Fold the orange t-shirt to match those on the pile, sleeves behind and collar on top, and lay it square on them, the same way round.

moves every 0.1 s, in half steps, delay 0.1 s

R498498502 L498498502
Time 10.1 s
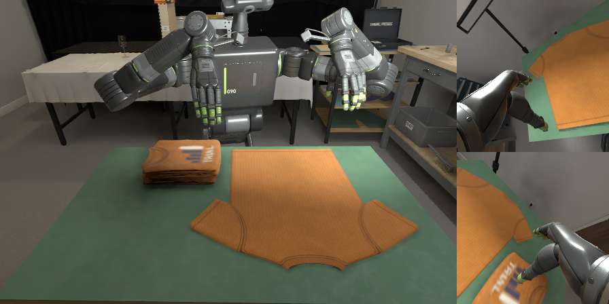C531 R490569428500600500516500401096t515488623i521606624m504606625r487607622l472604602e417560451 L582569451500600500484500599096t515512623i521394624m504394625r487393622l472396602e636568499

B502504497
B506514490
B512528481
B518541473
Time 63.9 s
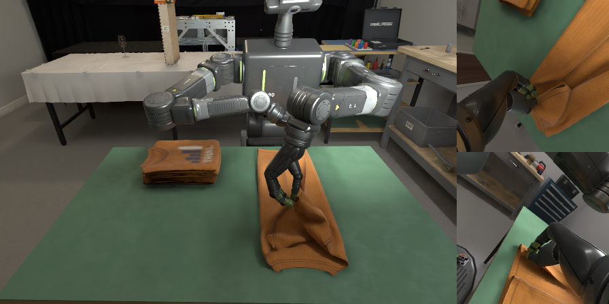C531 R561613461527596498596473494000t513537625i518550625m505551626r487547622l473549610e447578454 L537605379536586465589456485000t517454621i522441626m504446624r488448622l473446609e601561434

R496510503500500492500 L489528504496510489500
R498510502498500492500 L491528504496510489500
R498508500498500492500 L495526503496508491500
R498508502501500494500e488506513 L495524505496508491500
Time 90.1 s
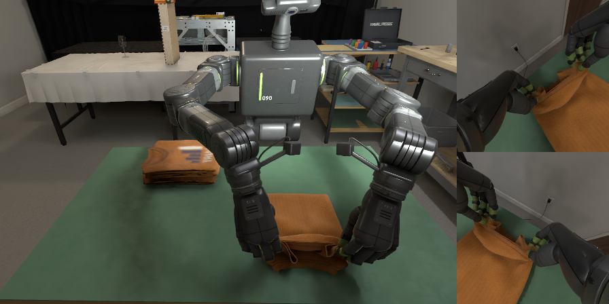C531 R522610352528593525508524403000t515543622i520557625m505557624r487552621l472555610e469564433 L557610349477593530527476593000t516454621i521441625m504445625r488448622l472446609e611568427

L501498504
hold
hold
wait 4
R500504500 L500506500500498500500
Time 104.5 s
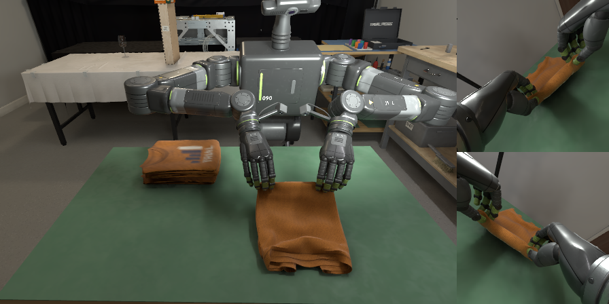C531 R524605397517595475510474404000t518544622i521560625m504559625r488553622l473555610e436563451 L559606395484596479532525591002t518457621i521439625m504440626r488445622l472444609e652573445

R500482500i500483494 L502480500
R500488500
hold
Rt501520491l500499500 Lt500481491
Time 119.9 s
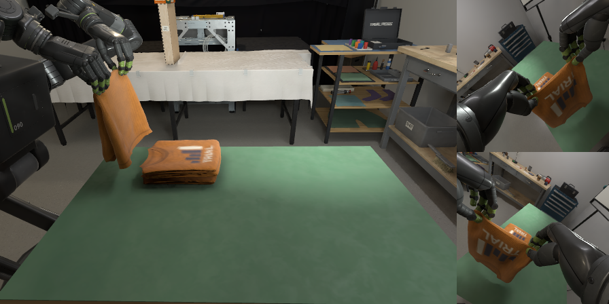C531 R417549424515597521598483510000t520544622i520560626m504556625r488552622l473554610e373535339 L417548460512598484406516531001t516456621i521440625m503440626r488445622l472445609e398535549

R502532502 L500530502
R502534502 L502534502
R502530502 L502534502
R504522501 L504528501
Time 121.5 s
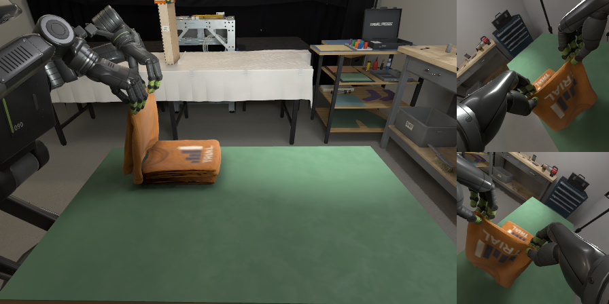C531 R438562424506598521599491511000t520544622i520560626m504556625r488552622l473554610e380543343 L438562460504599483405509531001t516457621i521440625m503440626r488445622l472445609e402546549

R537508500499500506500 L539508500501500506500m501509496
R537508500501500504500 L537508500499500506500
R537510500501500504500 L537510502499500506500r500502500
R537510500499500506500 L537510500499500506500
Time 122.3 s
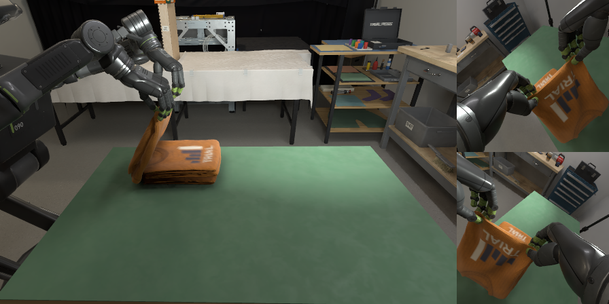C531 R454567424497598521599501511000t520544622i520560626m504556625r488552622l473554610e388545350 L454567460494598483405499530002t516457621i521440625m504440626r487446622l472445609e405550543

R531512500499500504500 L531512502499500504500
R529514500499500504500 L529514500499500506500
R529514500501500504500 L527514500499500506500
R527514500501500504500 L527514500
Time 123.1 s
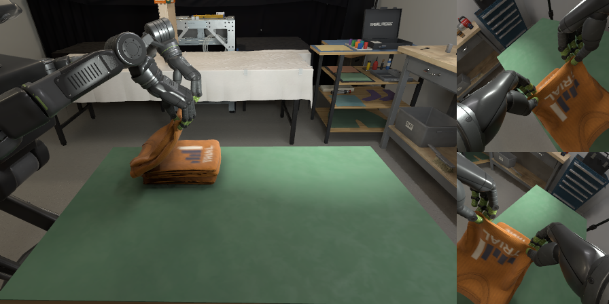C531 R466574424489597521599509511000t520544622i520560626m504556625r488552622l473554610e393547357 L466573460486598484405492531002t516457622i521440625m504440625r487446622l472445609e408552537

R518514500501500504500i500482493m501493497l500499500 L518516500501500504500
R516514501501500504500 L518516500501500504500
R516514501499500504500r500499500 L516514501501500504500
R515514501 L515512501
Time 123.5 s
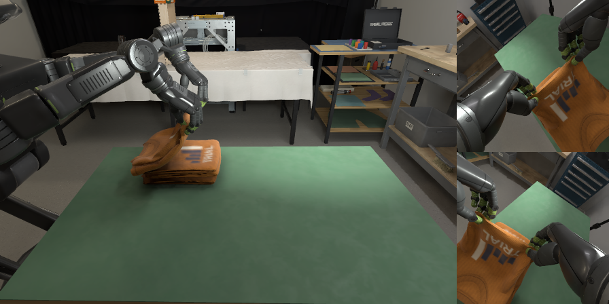C531 R470577424486597521599512511000t520544622i520560626m504556625r488552622l473554610e395549361 L470577460483597484405488530002t516457622i521440625m504440625r488446622l472445609e409554534

R513512501500500502500 L512512499498500502500
R512512499500500502500 L513512501
R512510499500500502500 L510510500500500502500
R508508500500500502500 L508510500500500502500
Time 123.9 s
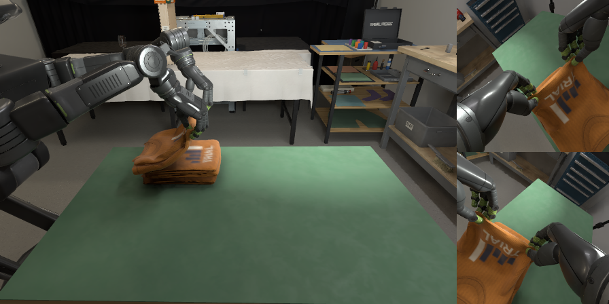C531 R474580424484596521598514511000t520544622i521560626m504556625r488551622l473553610e397550364 L474580460481597483406487531002t516457622i521440625m504440625r488446622l472445609e409555532

R504504501 L504506499500500502500
R500500500 L500500502
hold
hold
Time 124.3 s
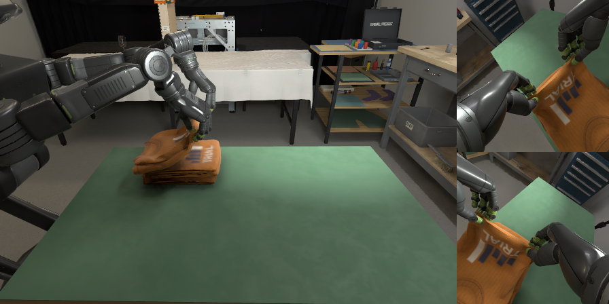C531 R475582424483596521598515511000t520544622i521560626m504556625r488551622l473553610e398551365 L475582460479596483406485531002t516457622i521440625m504440625r488446622l472445609e410555530

hold
R504502499498500502500 L504502499
R508508498 L508508500500500502500
R512514499501500504500 L512514499501500504500
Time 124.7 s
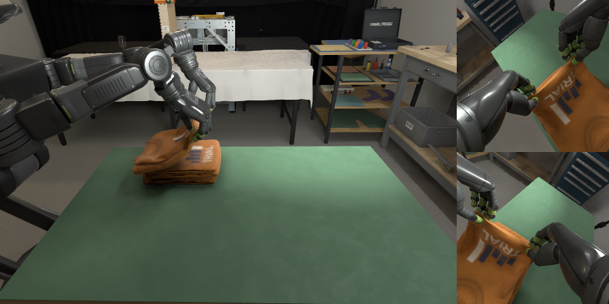C531 R476582424482596521598516511000t520544622i521560626m504556625r488551622l473553610e398551366 L475582460480596483406485531002t516457622i521440625m504440625r488446622l472445609e410555530

R516516499501500504500 L516516499501500504500
R518516500501500504500 L518518498499500504500
R520518498499500504500 L520520500499500504500
R520522500499500504500 L520522500499500504500
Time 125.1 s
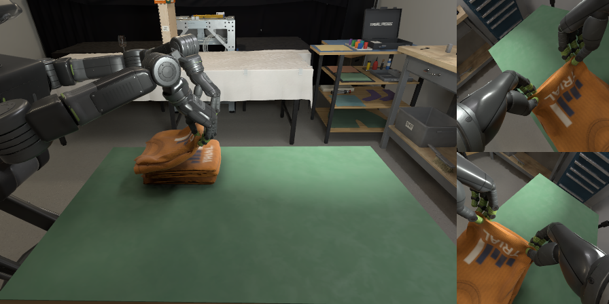C531 R479586424479596521598519511000t520544622i521560626m504556625r488551622l473553610e400552369 L479586460476596484407482531002t516457622i521440625m504440625r488446622l472445609e411557527

R520526498499500504500 L520524498501500504500
R520528500501500504500 L520526498501500504500
R520528500501500504500 L520528500501498506500
R520526500499500504500 L520528500
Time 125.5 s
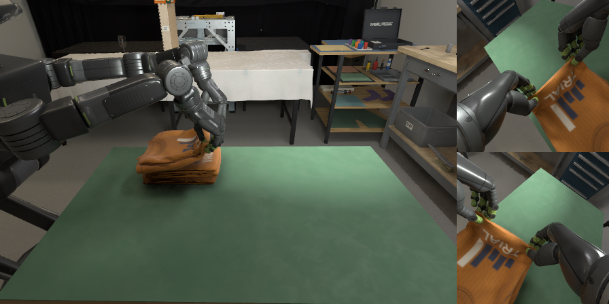C531 R484591424476595521597522511000t520544622i521560626m504556625r488551622l473553610e402554375 L484591459473595484407479531002t516457622i521440625m504441625r488446622l472445609e412558521

R518526500499500504500 L518526500501500504500
R516526499 L516526501
R514526499500500502500 L512526499498500502500
R512524499 L512524499
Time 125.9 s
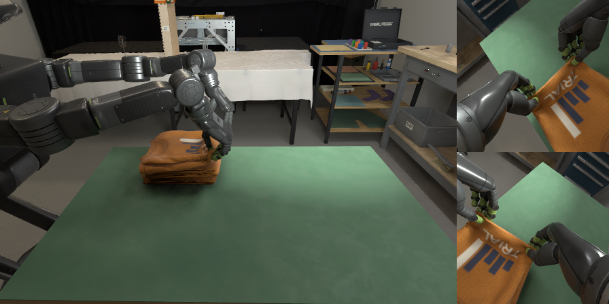C531 R488597424473594521596525511000t520544623i521560626m504556625r488551622l473553610e404556383 L488597459470594484408476531002t516457622i521440625m504441625r488446622l472445609e413559513

R509520502498500502500 L511520502500500502500
R506516501 L506516501
R504514501 L504514501
hold
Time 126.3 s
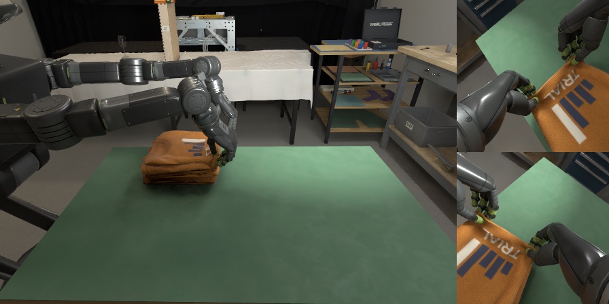C531 R491602424471594520596527511000t520544623i521560626m504556625r488551622l473553610e406557391 L491602459468593483408474531002t516457622i521440625m504441625r488446622l472445609e413560507

R498502500500500500500
hold
hold
hold
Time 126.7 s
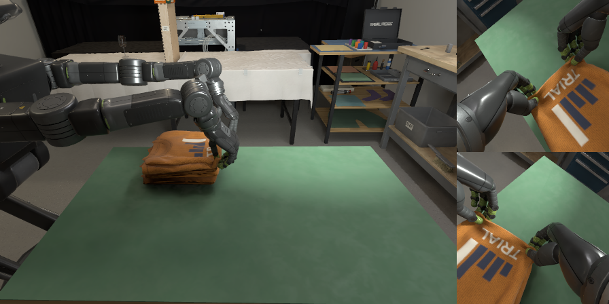C531 R492604424471593520596527511000t520544623i521560626m504556625r488551622l473553610e406558395 L491603459468593484408474531002t516457622i521440625m504441625r488446622l472445609e412560505

R494498499
hold
L494498501
hold
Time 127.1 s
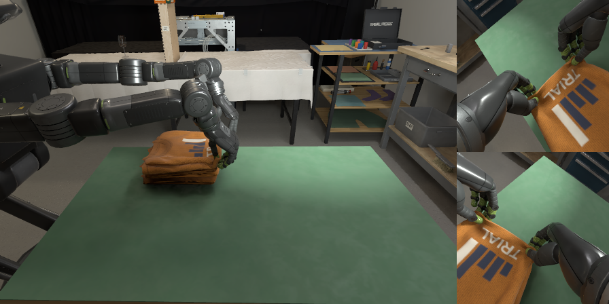C531 R492603424471593520596527511000t520544622i521560626m504556625r488551622l473553610e406558394 L491603459468593484408474531002t516457622i521440625m504441625r488446622l472445609e412560505

hold
L494498501
hold
hold
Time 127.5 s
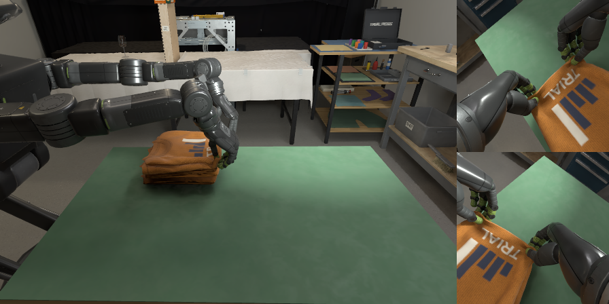C531 R492604424471593520596527511000t520544622i521560626m504556625r488551622l473553610e406558394 L491603459468593484408474531002t516457622i521440625m504441625r488446622l472445609e413561506

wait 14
R496496501t497515493i500486495m500496498r500502500l500502500 Lt502483493i499514495m501508497
R496496501502500498500t496502499i500493498m500500499r500506500l500505500 L498496500500500498500t501489496i499511497m501506498r500499499l500499500
R496496501501500496500t495492501i500499499m500503500r500508500 Lt499501501i499504499m500502499r500495499l500495500
R495496497t494487502i500503500m500506501r500508500l500508500 L498496500500500498500t499511502i500498499m500497499r500492499l499491500
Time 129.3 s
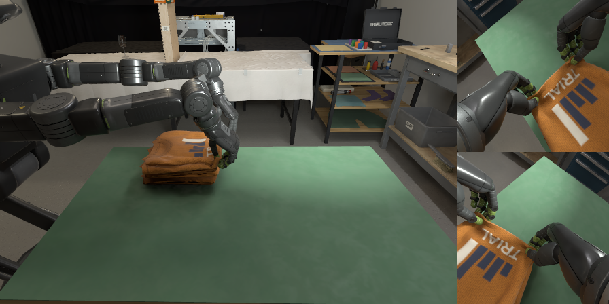C531 R492603424471594521596527511000t520543623i521560626m504557625r488553622l473555610e406558394 L491603459469594484408475531002t517457622i521440626m504441626r488446622l472444609e413561507

R496496499500500498500t494490502i500501500m500504501r500504500l500505500 L496496501499500496500t498509502i500499499m500499499r500495500l500494500
R496494501500500498500t496487501i500507500m500507501r500507500l501507500 L496494501t498513501i500494500m500494500r500493500l500492500
R496494501t499496500i500502500m500502500r500503500l500504500 Li500497500m500498500r500497500l501497500
R498494500499500496500t501495500i500506500m500505500r500506500l500507500 L498494500500500498500t500507500i500494500m500494500r500494500l500494500
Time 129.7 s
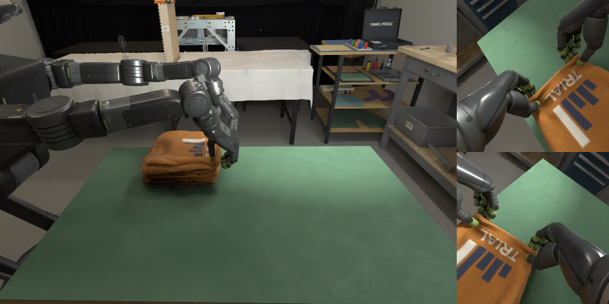C531 R492603424473594521596525511016t514531625i521562626m504562626r488561622l473563610e406558391 L492603459470594483408477531015t515468624i521438625m504438625r487438621l472436609e413561508

Rt501501500i500501500m500501500r500502500l499503500 L498494500501500496500t500501500i500498500m500498500r500497500l500498500
R498496500502500498500t501497500i500505500m500505500r500506500l500506500 Lt500503500i500495500m500495500r500495500l500495500
R498496500502500498500t501499500i500501500m500502500r500502500l500502500 L498496500t500502500i500498500
R498494500t500495500i500505500m500505500r500505500l500505500 L498496500500500498500t500504500i500496500m500495500r500495500l500495500
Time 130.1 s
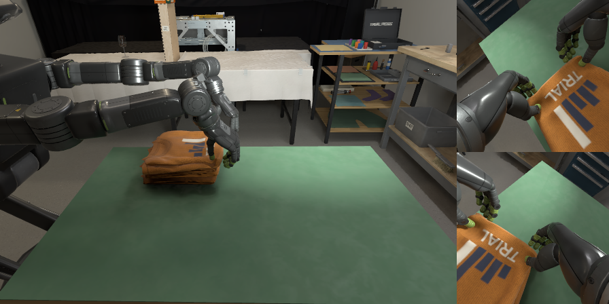C531 R493602424475595521597523511024t515527625i521566626m504566626r488567622l472569610e406558390 L492602459472595484407478531025t515474624i521433625m504433625r487433621l472431609e413561509

R498494498499500496500t500498500i500501500m500501500r500501500l500501500 L498494500499500496500t500502500m500498500r500497500l500497500
Rt500495500i500505500m500505500r500505500l500505500 L498494502t500504500i500496500m500496500r500496500l500496500
R496494499499500496500t500498500i500501500m500501500r500501500l500501500 L498492500499500496500m500498500
R494488501501500496500t500496500i500504500m500504500r500504500l500504500 L496488501501500494500t500503500i500497500m500497500r500497500l500497500
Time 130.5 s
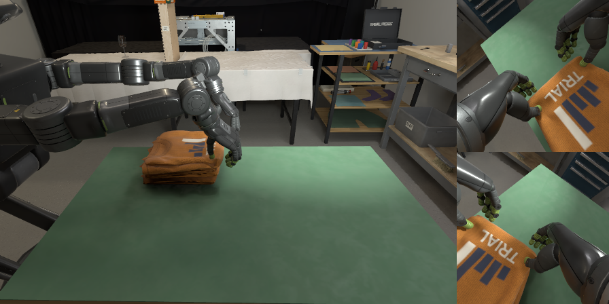C531 R493602424477595520597521511031t515524625i521570626m504570626r488571622l472573610e405558389 L493602460474595483407480531033t515477624i521429625m504429625r487428621l472426609e413561510

R492484500500500492500t500498500i500501500m500501500r500501500l500501500 L494484501501500494500t500502500m500498500
R492478500500502492500t500497500i500503500m500503500r500503500l500503500 L492478502500500492500e501492522
R492474500500500492500i500501500r500501500 L492474500500500492500t501502500i500499500m500498500r500499500l500499500
R492470502500500492500i500502500r500502500 L490472502498500492500m500499500l500499500
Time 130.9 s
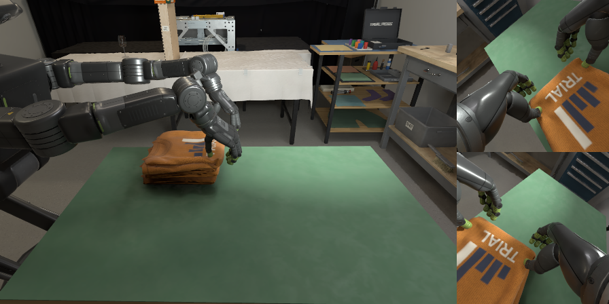C531 R493599424481596521598517511038t515520625i521573626m504573626r488574622l472576610e404558383 L493599459478596484406484531039t514480624i521426625m504426625r487425621l472424609e413561514

R490468500500500492500t500499500 L490470500498500492500i500499500m500499500
R488468501500500492500 L488468501500500492500t500501500l500499500
R487468499500500492500 L488468501500500492500
R484470499500500490500 L484470499500500490500
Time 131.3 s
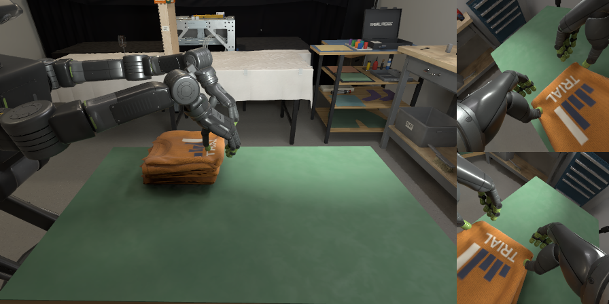C531 R492593424487597521599511511041t515519625i521575626m504575626r488576622l472577610e403556378 L491593459484597484405489531041t515481624i521425625m504425625r487425621l472423609e412559519

R480468500499500488500 L480468500499500488500
R476466501501500487500 L476466501499500488500
R473466500502500489500 L474466501500500490500
R469466500500500490500 L471466500500500490500
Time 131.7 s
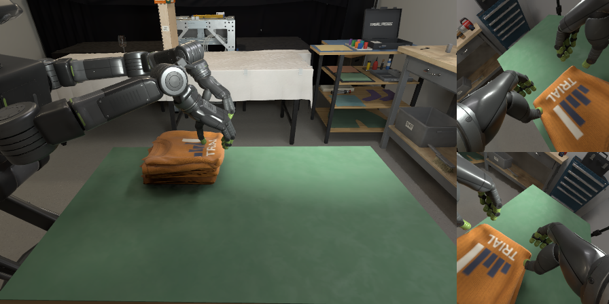C531 R489587424495598521599503511041t515519625i521575626m504575626r488576622l472577610e400554370 L488587459492598484405497531042t515482624i521425625m504425625r487425621l472422609e411558526

R469466500500500490500 L471466500500500490500
R480476500 L480476500
hold
hold
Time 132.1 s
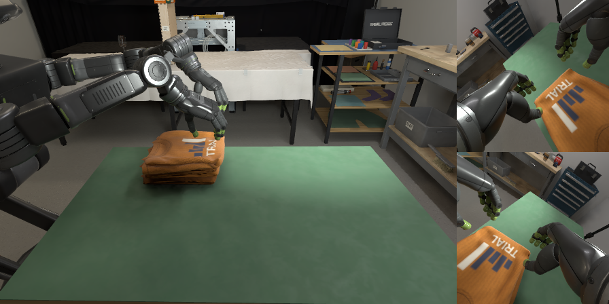C531 R484581424501598521599496511041t515519625i521575626m504575626r488576622l472577610e397552363 L483581459498599484405503530042t515482624i521425625m504425625r487425621l472422609e410556532

L498500500
hold
hold
hold
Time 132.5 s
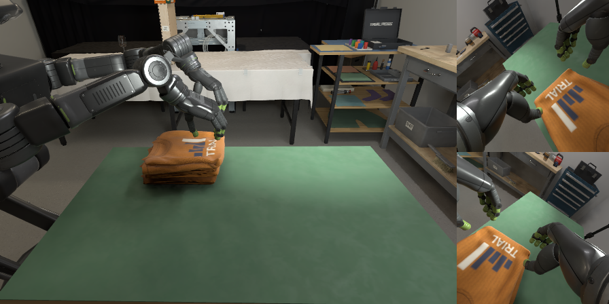C531 R484582424501598521599497511041t515519625i521575626m504575626r488576622l472577610e397552363 L483582459498599484405503530042t515482624i521425625m504425625r487425621l472422609e410556532

hold
L500498500
hold
L500496500
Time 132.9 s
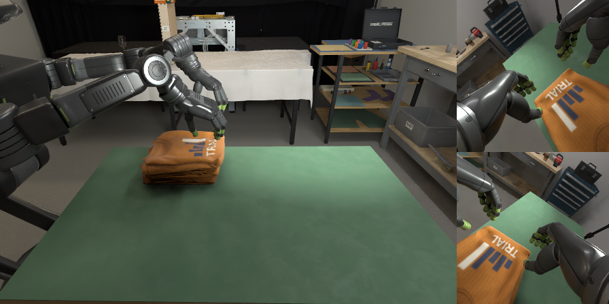C531 R484581424501598521599497511041t515519625i521575626m504575626r488576622l472577610e397552363 L484581459498599484405503530042t515482624i521425625m504425625r487425621l472422609e410556532

hold
hold
hold
R489494498t500498500i500501500m500502500r500501500l500502499 L488494502t500501500i500498500m500499500r500498500l500499500e497492507
R481488496498498498500i500502500r500502500 L480490504502500498500t500503500i500497500m500497500r500497500l500497500
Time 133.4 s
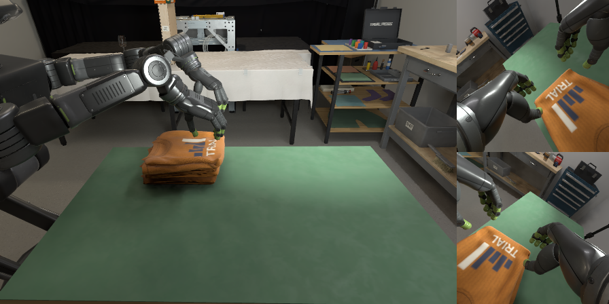C531 R484581424501598521599497511041t515519625i521575626m504575626r488576622l472577610e397552363 L484581459498599483405503530042t515482624i521425625m504425625r487425621l472422609e410556531

R474484493t500497500i500503500m500503500r500503500l500504500 L475484507i500497500r500497500
R472484494498500498500i500502500r500502500l500502500 L471484510i500498500r500497500l500497500
R470482492498500498500t501496500i500504500m500504500r500504500l500504500 L470482511502498500500t500503500i500497500m500497500r500497500l500497500
R465480491498498498500t501498500i500502500m500502500r500502500l500501500 L467480509502498498500
